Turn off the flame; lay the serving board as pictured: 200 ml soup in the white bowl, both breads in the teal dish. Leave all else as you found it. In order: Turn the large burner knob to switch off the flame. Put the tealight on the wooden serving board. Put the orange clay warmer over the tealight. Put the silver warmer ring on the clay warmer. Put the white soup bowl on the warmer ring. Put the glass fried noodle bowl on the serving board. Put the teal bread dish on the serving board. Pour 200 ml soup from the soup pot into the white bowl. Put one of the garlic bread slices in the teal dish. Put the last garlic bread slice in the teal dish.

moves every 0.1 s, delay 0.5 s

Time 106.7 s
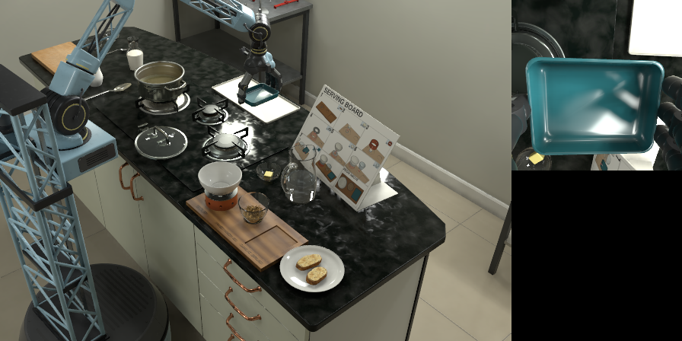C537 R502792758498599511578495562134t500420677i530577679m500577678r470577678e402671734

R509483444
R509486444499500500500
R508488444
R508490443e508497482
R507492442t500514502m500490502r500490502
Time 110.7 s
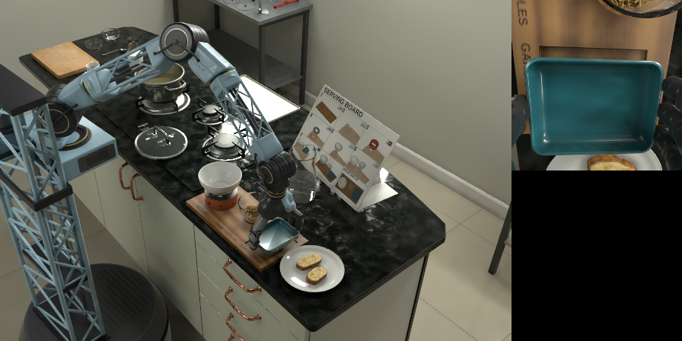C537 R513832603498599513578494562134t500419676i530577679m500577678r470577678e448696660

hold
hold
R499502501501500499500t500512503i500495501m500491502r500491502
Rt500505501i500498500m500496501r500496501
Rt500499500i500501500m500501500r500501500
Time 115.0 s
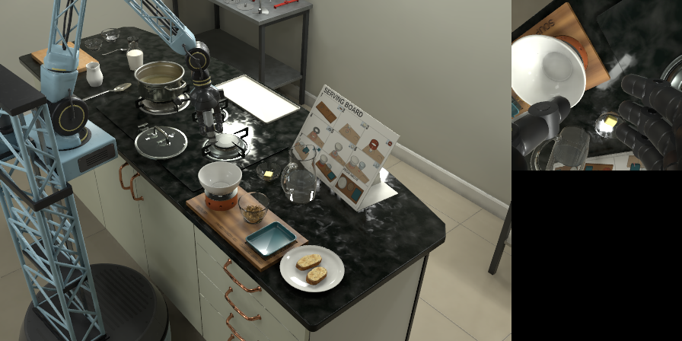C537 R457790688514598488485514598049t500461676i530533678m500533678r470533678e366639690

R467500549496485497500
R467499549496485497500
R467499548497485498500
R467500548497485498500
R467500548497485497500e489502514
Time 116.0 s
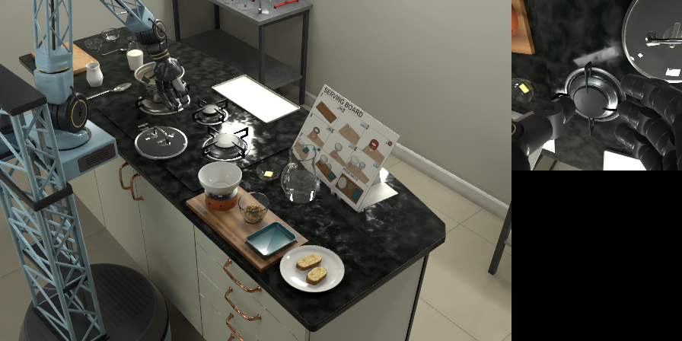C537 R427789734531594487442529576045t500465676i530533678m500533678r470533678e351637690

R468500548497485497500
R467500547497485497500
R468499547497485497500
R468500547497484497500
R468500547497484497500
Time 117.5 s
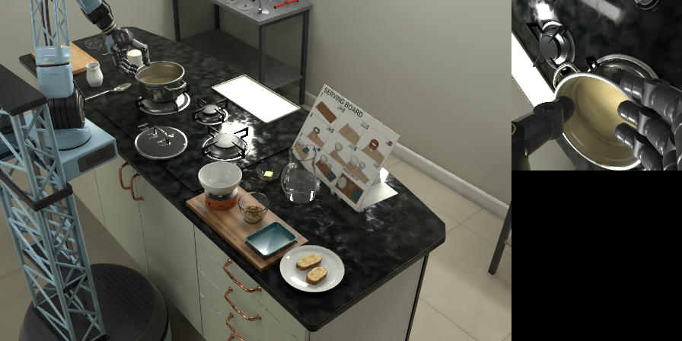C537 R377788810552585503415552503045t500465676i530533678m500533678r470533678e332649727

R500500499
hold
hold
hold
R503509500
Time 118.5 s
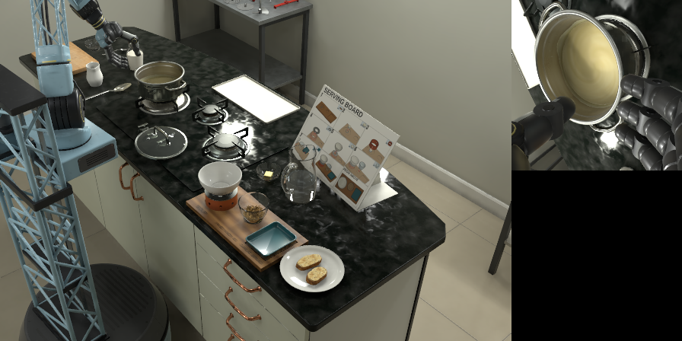C537 R367788825554584509417555487045t500465676i530533678m500533678r470533678e330653733

R500528499500500501500e492513517
R499527500
R500527500
R500527500500500500500
R500525499
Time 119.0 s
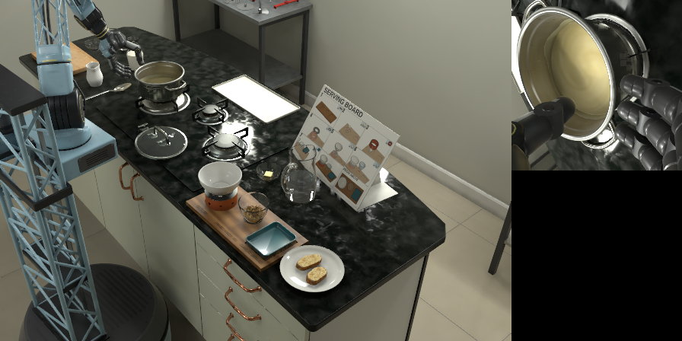C537 R370800825554583509418555487045t500465676i530533678m500533678r470533678e328658741

R500522499
R500513499
hold
hold
hold
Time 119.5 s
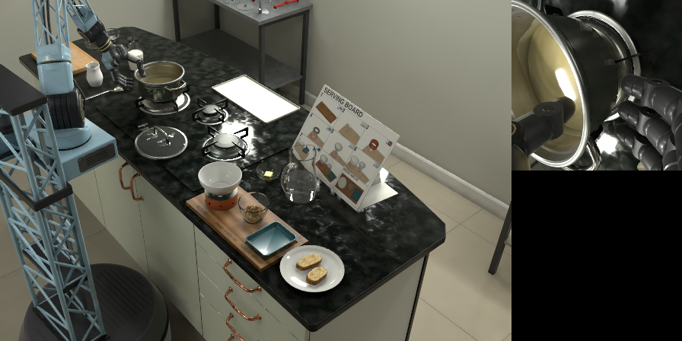C537 R370816825554584509417555487045t500465676i530533678m500533678r470533678e324666751

Rt500502500i500498500m500498500r500499500
Rt500505500i500495500m500495500r500496500
Ri500495500
Rt500505500i500495500m500495500r500496500
Rt500505500i500495500m500495500r500496500
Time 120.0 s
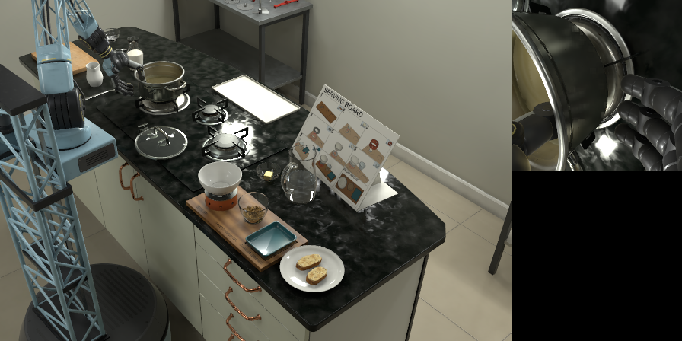C537 R370820825554584509417555487045t500465676i530533678m500533678r470533678e323668753

Rt500505500i500495500m500495500r500496500
Rt500505500i500495500m500495500r500496500
Rt500505500i500495500m500495500r500496500
Rt500505500i500495500m500495500r500496500
Rt500499500i500495500m500495500r500496500
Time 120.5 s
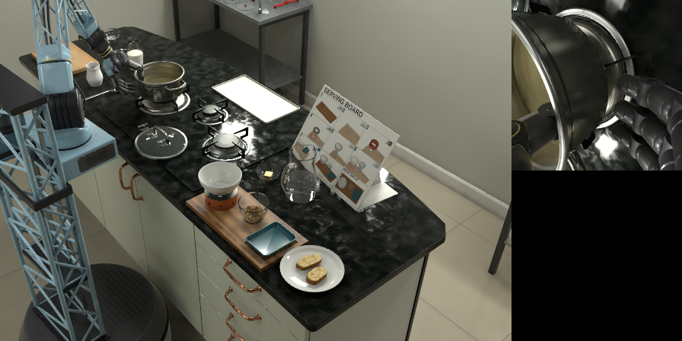C537 R370820825554584509417555487034t500470676i530528678m500528678r470529678e323668753

R500500500t500499500i500495500m500495500r500496500
Ri500495500m500495500r500496500
Ri500494500m500495500r500496500
Ri500494500m500495500r500496500
Ri500494500m500495500r500496500
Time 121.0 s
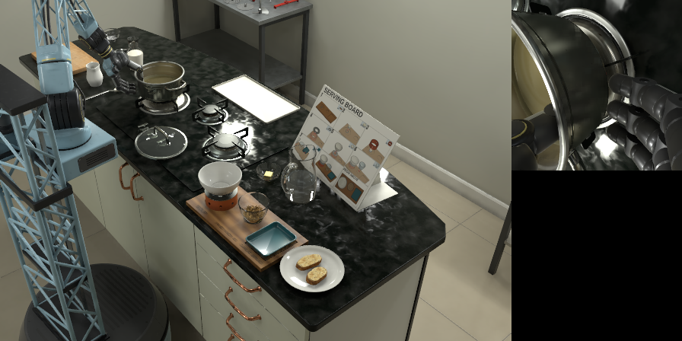C537 R370820825554584509417555487020t500476676i530519678m500520678r470522678e323668753

Ri500494500m500495500r500496500
Rm500495500r500496500
Rm500495500r500496501
Rm500500499r500496501
Rr500495500
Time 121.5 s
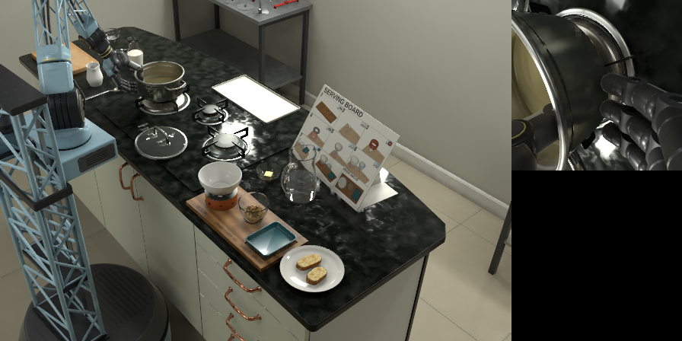C537 R370820825554584509417555487014t500475676i530511678m500512678r470517678e323668753

Rm500498499r500499499
Rt500511496i500494497m500492498r500495497
Rt500521492i500489495m500487496r500491496
Rt500527488i500486493m500484493r500488494
Rt500523490m500483492r500491496
Ri500486494m500482492r500491497
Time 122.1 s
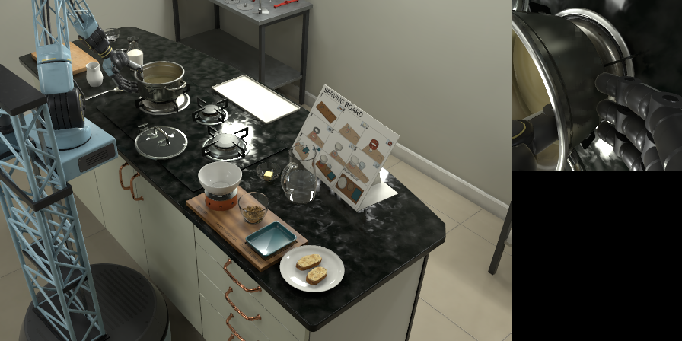C537 R370820825554584509417555487012t500474676i530507678m500510678r470510678e323668753

Rm500481491r500491496
hold
hold
hold
hold
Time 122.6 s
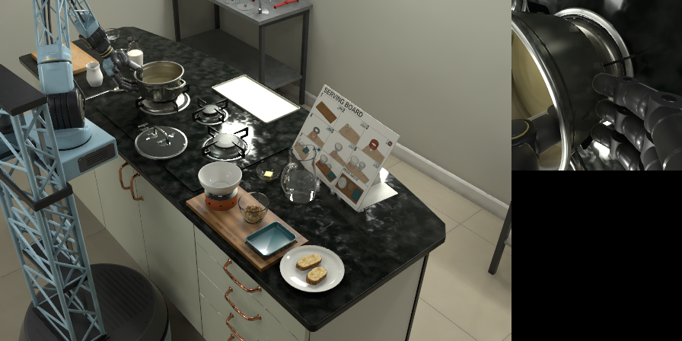C537 R370821825552585508416553486004t500481674i530504677m500509678r470505676e325668753

hold
R501499499
hold
hold
R501495499501500496500
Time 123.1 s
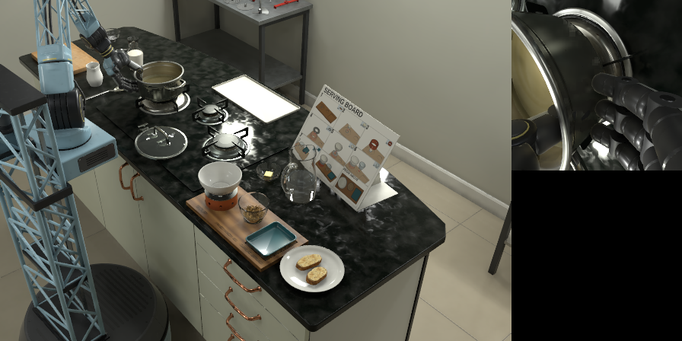C537 R370821825552585508416552486004t500481674i530504677m500508678r470505676e325668753

R501490499502500495500
R500482500t500519491i500485492
R499476500
R500469496501501496500
R505469491500503496500
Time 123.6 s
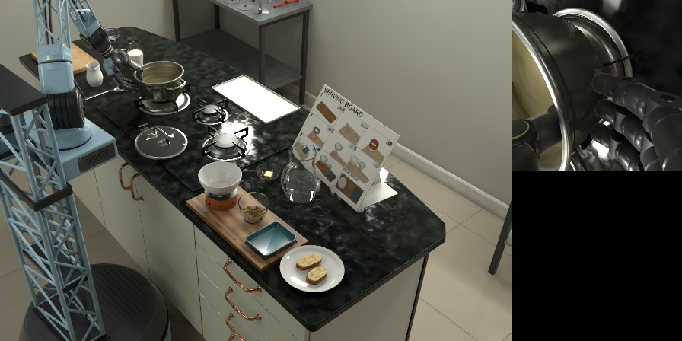C537 R370821825551585508416552486004t500481674i530504677m500509678r470505676e325667753

R514472481501507497500
R523479471501510497500
R527483466501511498500
R527483465501512498500
R527483465501512497500
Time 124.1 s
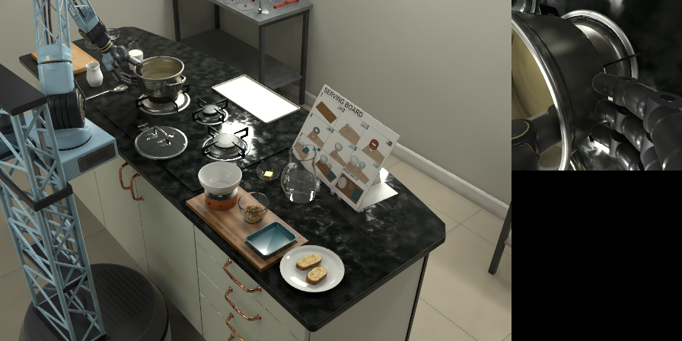C537 R370812824552585509416552487004t500481674i530504677m500509678r470505676e328661746

R527483465501512497500t500519492m500480491r500490495
R527483465500512497500
R527483465500512497500
R527484465500512497500
R525484464500512497500
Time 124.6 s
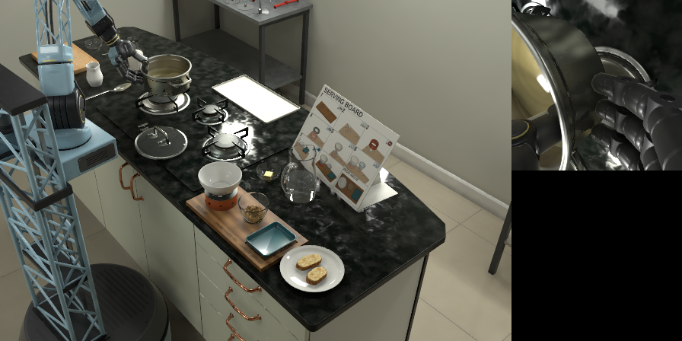C537 R381804811550587501413550501004t500481674i530504677m500509678r470505676e334655737

R525485463500511497500e503493482
R524486462499512497500e503493483
R522487462499512497500e504494484
R522488461499512497500e504494483
R521489460500511497500e504495482
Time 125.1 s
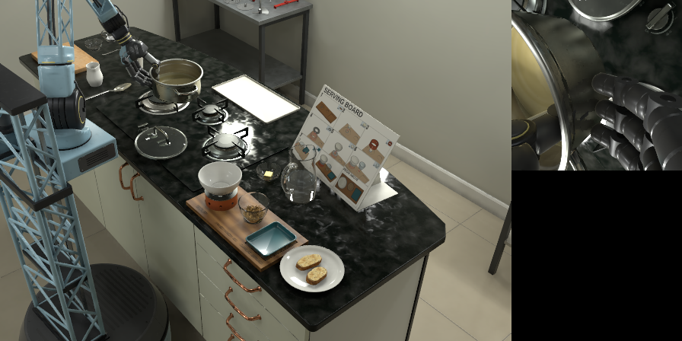C537 R394797793547588492414547520005t500480674i530504677m500509678r470505675e340648726

R520489459499512497500e504495483
R519490459499512497500e504496483
R519491458499512498500e504497484
R517493457499511498500e503497484
R516493457498511497500e503498485
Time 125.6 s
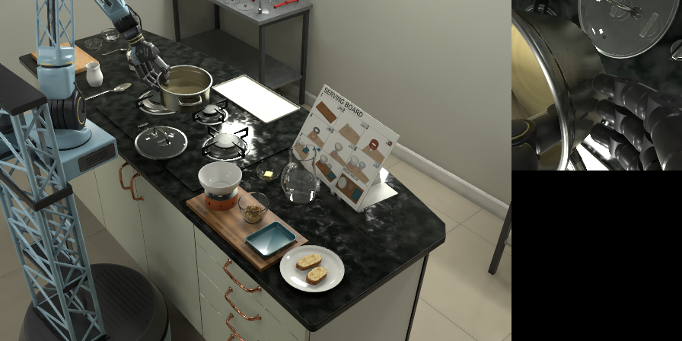C537 R406792774542589485419545538005t500480674i530504677m500509678r470504675e345643715

R516493457498512497500m500480490r500493497
R516493457498512498500
R516494456498512498500
R516494457498511498500
R515493458498511498500
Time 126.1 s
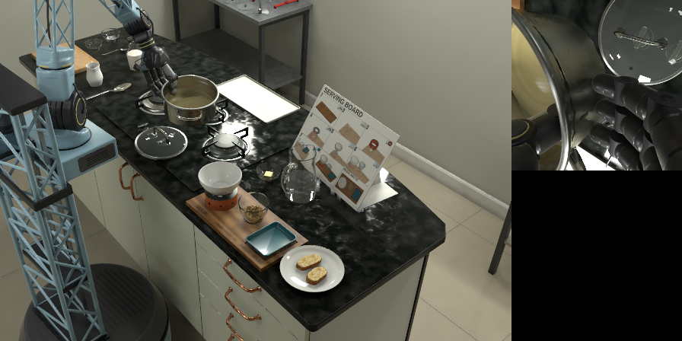C537 R416789752535591479427541555004t500480675i530504677m500508678r470503675e348640703

R515490459499510500500
R513487466502508502500
R511484474505505503500
R508482483506503504500
R507482489506501505500
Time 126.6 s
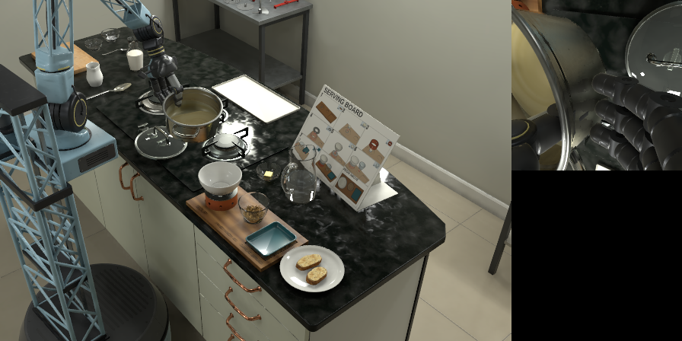C537 R425788728527593474440537571005t500480675i530504677m500508678r470504675e351637690

R506483492506500505500
R506484491507499505500
R506485488507499505500
R508486488507499505500
R509487488506499505500
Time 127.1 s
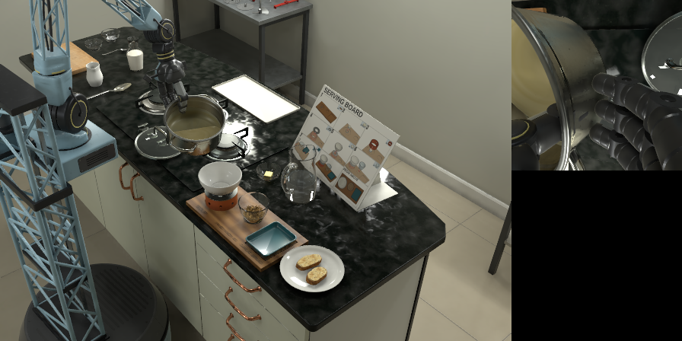C537 R430783714517597483445524580004t500480675i530504677m500508678r470503675e350636678

R509487488506500505500
R508488487505500504500
R507490489504500503500t500520492m500481490r500495498
R504493494501500501500
R502496498499500499500
